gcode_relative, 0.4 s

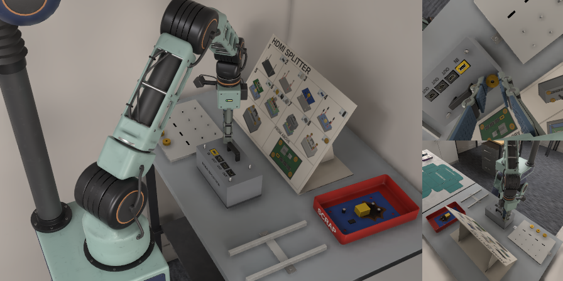R 458 314 962, 1 1 -100, 43 90 1, 24. Base. Camera -137 -770 1970, 34 69 -64, 89 -45 0

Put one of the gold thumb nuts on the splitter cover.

G91 G1 X0.3 Y-0.7 Z-0.2 A-0.1 B0.4 C-50.5 S19.4
